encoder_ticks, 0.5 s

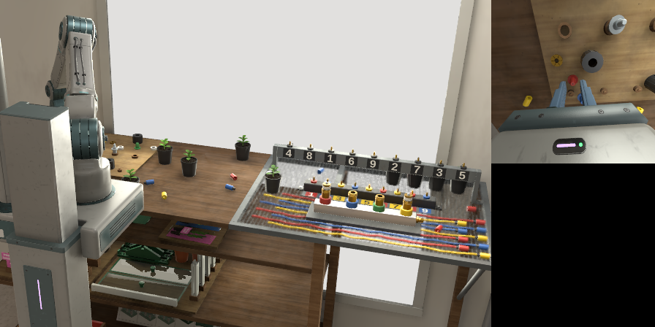R joints -26 49 15 94 -18 40 49, 503 331 48, 0 -1 -100, 3 -100 1, 27. Torso joints 596. Base. Camera -1418 -854 962, 89 23 -40, 27 -96 3
1751,2605,2222,3115,1841,2504,2604,27,596,0,0,2048

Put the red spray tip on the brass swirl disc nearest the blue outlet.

1744,2631,2212,3112,1836,2479,2607,27,596,0,0,2048
